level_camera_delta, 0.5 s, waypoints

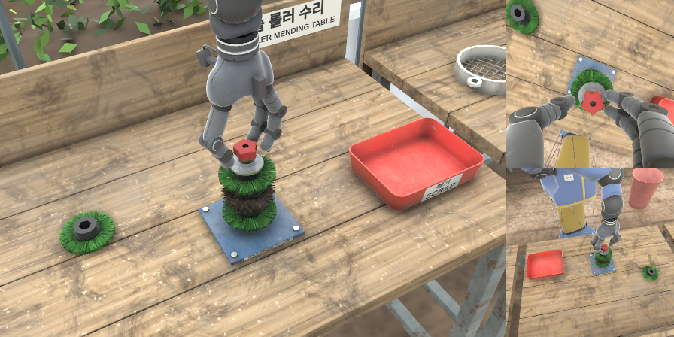R -36 557 674, 0 100 1, 72 0 70, 50, tips 0 -36 177, 15 35 178, -15 37 178. Base. Camera 746, -3 67 74, 100 4 0

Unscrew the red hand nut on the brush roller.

R500500502500614500499t500499500i500500500m500499500 B500500500
